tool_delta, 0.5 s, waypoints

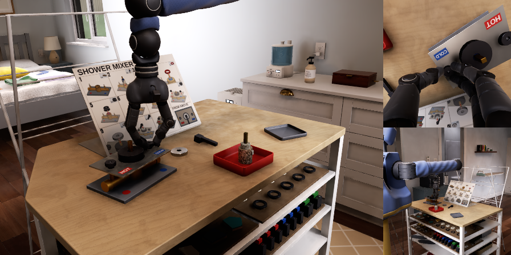R -126 330 845, -3 100 -1, -94 -3 -34, 12, tips 0 -18 176, 15 17 177, -15 16 178. Camera 420, -1 33 94, 100 4 0

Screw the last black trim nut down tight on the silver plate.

R502502500500497582489t500514495i500491497m500490496
